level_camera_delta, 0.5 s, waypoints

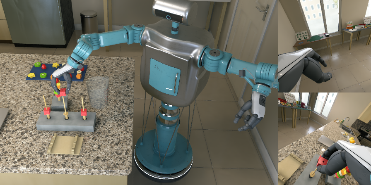R -329 777 980, 0 96 -27, -100 0 -2, 21, tips 15 26 125, 21 61 126, 4 63 125. L 398 700 712, -49 87 -6, -12 0 99, 14, tips 15 -27 124, 15 -67 125, 7 -44 74. Base. Camera 991, 2 62 79, 100 -4 0

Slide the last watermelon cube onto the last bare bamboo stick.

R496513499500501500486t501506499i500496498m500498499 L500500500499501501501t500500500i500501500m500500500 B500499500
